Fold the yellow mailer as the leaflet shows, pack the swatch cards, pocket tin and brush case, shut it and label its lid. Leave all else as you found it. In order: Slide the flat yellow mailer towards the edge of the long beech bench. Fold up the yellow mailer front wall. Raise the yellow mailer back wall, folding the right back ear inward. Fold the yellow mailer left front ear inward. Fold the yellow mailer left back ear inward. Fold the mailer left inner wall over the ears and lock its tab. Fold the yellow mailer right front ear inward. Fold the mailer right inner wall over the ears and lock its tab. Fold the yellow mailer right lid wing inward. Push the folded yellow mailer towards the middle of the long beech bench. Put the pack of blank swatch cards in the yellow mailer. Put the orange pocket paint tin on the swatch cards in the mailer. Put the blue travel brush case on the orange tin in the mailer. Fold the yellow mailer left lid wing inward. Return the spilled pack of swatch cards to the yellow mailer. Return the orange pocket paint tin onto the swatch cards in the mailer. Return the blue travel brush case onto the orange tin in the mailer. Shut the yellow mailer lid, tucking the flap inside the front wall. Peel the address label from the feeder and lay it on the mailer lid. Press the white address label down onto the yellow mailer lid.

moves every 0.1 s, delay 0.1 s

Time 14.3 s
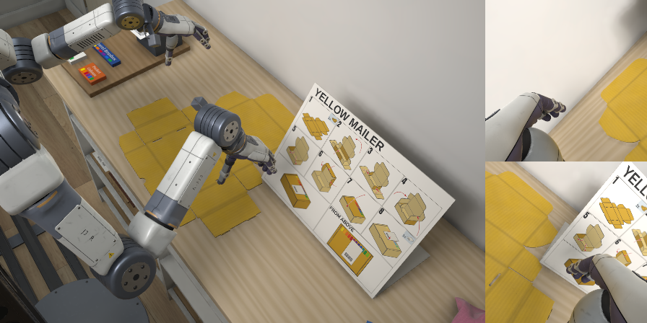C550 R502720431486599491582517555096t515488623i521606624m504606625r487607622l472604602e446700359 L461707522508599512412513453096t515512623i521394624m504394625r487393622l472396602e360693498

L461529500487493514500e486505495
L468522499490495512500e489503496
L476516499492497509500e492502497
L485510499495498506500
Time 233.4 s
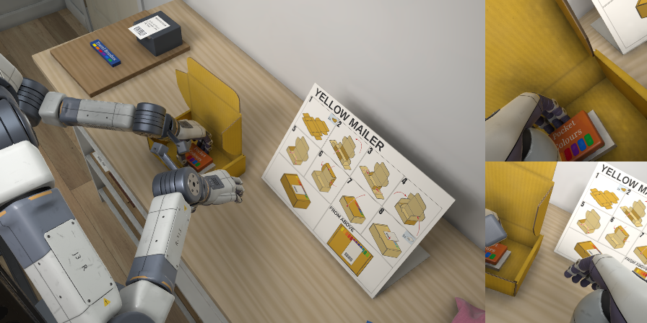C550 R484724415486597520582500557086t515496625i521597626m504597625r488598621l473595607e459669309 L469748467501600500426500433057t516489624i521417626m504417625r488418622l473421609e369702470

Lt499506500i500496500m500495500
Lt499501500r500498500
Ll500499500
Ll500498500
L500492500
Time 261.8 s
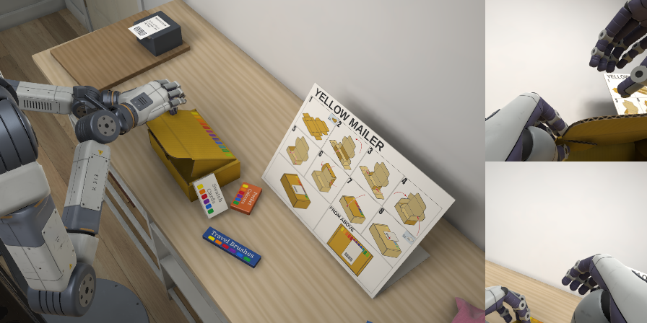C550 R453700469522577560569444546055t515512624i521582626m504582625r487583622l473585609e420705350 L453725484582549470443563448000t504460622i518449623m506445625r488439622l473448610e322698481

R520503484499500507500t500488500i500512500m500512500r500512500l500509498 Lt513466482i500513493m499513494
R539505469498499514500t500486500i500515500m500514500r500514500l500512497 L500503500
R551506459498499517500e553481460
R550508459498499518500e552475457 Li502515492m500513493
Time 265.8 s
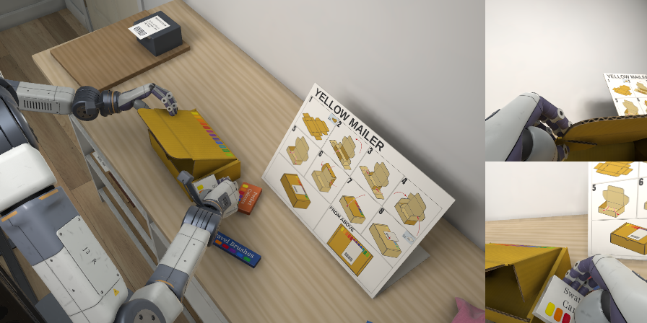C550 R481741433460569560583500556054t515511624i521579625m504580625r487580622l473577609e459677317 L453725484582549470443563448000t503459622i523451623m506445625r487439622l473448610e322698481

hold
R504490494499500499500
R507480488496500498500 L501502501
R509473484491500494500 L503496502498501503500
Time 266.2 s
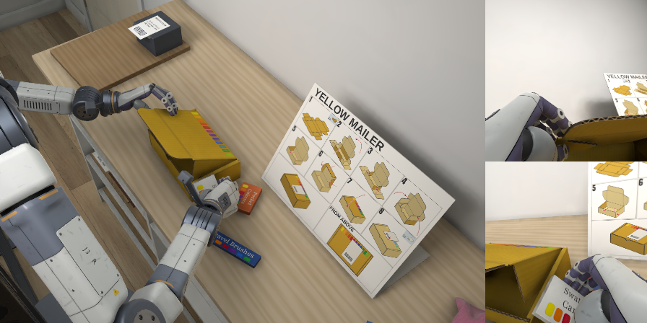C550 R481740432460569560583500556053t515511624i521579625m504579625r487579621l473575609e459677316 L453725484582549470443563448000t503459622i523451623m506445625r487439622l473448610e322698481

R507473485486500491500 L507491504496501505500
R506476487482500488500 L510488507495502507500t510470486i497509496
R504478490481500488500 L511488508493502509500t508478491i497505498m499510495r500506498
R502482493481500488500 L512488509493502509500t508475489i498508496m499511494
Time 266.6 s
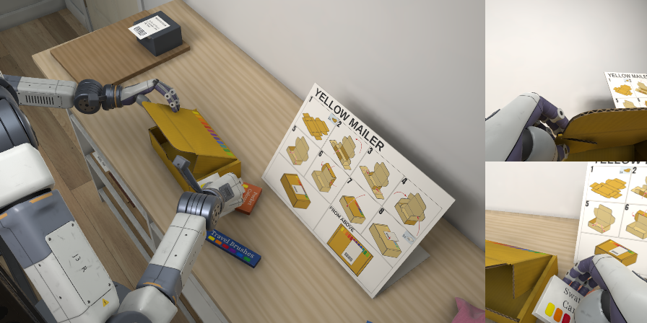C550 R485730426469583547583500556053t515511624i521579625m504579625r487579621l473575609e456674311 L456722485578552466439558446000t503459622i523450623m506445625r487440622l473448610e323697484

R500485496481500488500 L513489509493502509500t508476490i499510495
R497489500481500488500 L514490509493502509500t508478492i499509496m499510495r501505498
R495491504481499488500 L514490509493502509500t508475489i498510495m499511494
R493494507482499488500 L513491510493501510500t509470486i498512494m499512493r501505498
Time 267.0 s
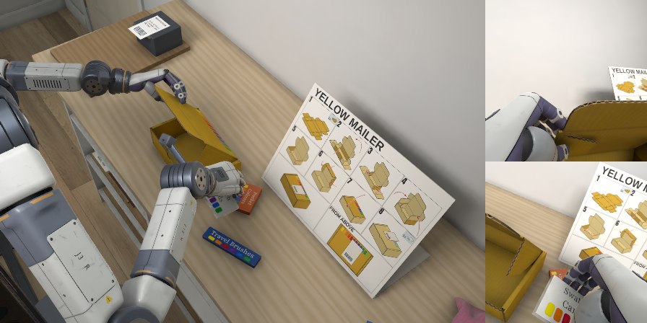C550 R485724423485596523583500555053t516511624i521579625m504579625r487579621l473575609e458677315 L460718488570558458430543443000t503460622i521449624m506445625r487441622l473448610e328695492

R493495507483500488500 L513492510492501510500t510467483i499515492m499514492
R495497505488500492500 L514493509492502511500t509474488i500512494m499512493
L513495509492502511500t509479492i501509496m501512494r500505498
L508496506495501507500t510477491i500509496m503514492
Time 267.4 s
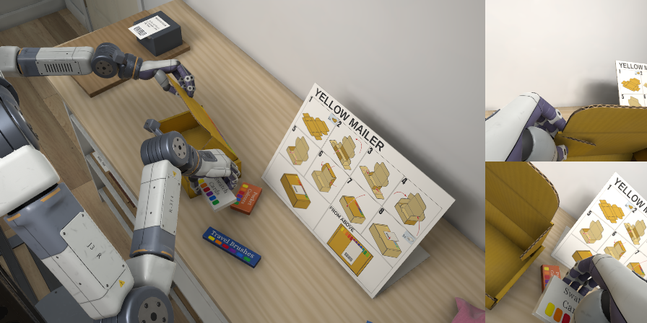C550 R483722424500600501583499555053t516511624i521579625m504579625r487579621l473575609e459684327 L466715492561562450424526440000t501459621i520449623m502445625r487440622l473448610e335692500

R500500499 L503499501498500503500t510478491i500508496m502513493r500504499
Lm499510495
Lt508478491m498509495
hold
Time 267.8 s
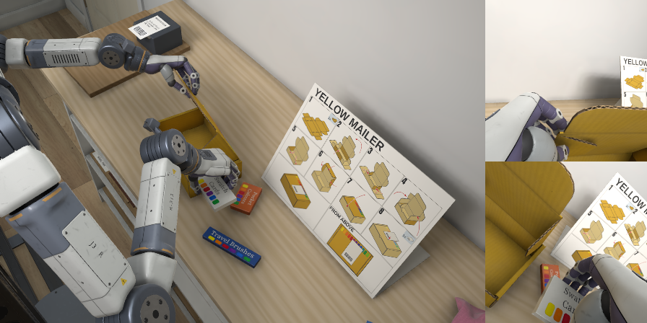C550 R483722424500600500583500556053t516511624i521579625m504579625r487579621l473575609e460684327 L468714493556563447422518440000t502460622i521450623m506445625r487440622l473448610e339691503

Li499507497m500511494
hold
L499500500
Li500508496
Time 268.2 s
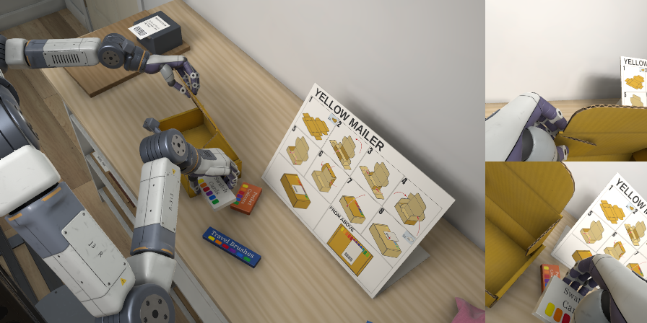C550 R483722424500600500583500556053t516511624i521579625m504579625r487579621l473575609e460684327 L468714493556563447422518440000t502460622i520449623m504445625r487440622l473448610e339691503

hold
hold
R482506506501502498500
R463512512503505496500e477520511
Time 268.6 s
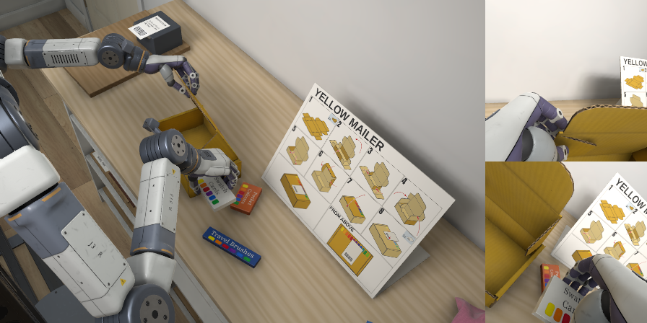C550 R483722424500600500583500556053t516511624i521579625m504579625r487579621l473575609e460684327 L467714493556563447422518440000t502460622i521450623m504445625r487440622l473448610e339691503

R452515517504506495500 L499501500
R456512521503505495500 L499501501
R463509530502503496500
R470506539
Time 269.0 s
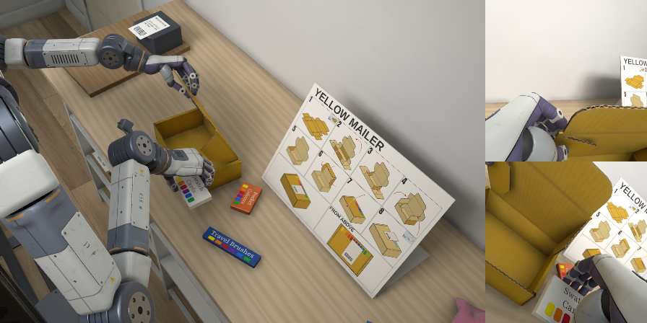C550 R468727430507600504587492550053t516511624i521579625m504579625r487579621l473575609e449693333 L467714493556563447422518440000t502460622i521450623m504445625r487440622l473448610e339690503

R475503544501500498500e485519546
R477502544e488515547
R482501544t499519498i500489499e490511546
R489502542501500499500e492506543
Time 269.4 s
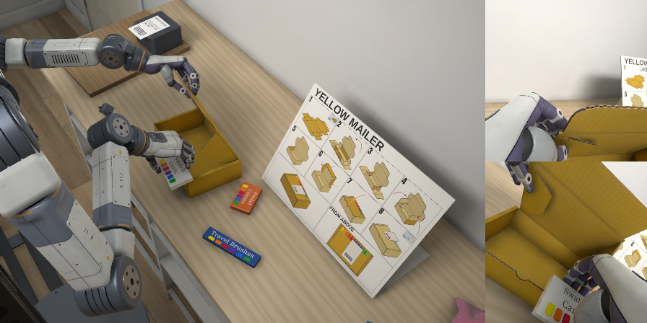C550 R456729447510599505587489548053t516511624i521579625m504579625r487579621l473575609e441701351 L468714493556563447422518440000t502460622i521450623m504445625r487440622l473448610e339690503

R504502537
R518503532
R527503529
R527506526500500501500
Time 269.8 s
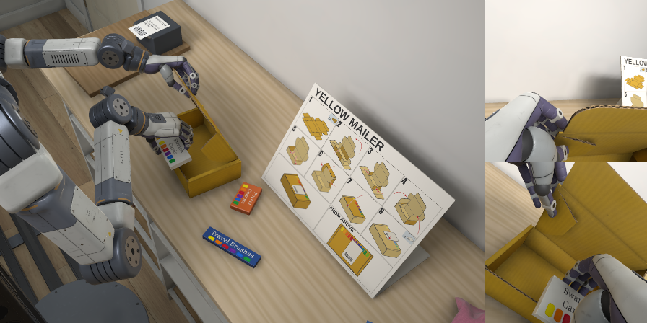C550 R457730463511599506587488548053t515511624i521579625m504579625r487579621l473575609e440703367 L467714493556563447422518440000t502460622i521450623m504445625r487440622l473448610e339690503

R521514520499500502500
R515524514498500504500
R510531508497500505500e504498508
R507533504497500506500e504498505
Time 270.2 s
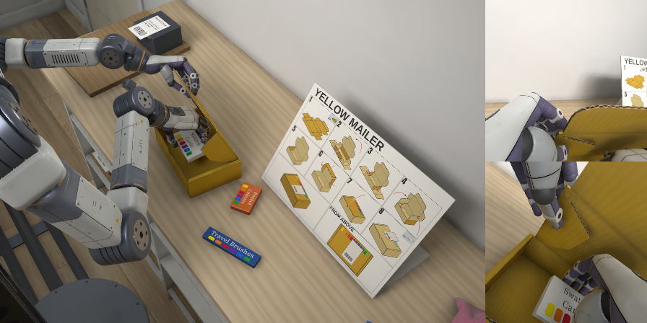C550 R465736472508600504587492549053t515511624i521579625m504579625r487579621l473575609e442701375 L467714493556563447422518440000t502460622i521450623m504445625r487440622l473448610e339690503

R505530502498500505500 Lt508479492i499507497
R503526501499500503500
R501520500499500502500t501519498
R499515500
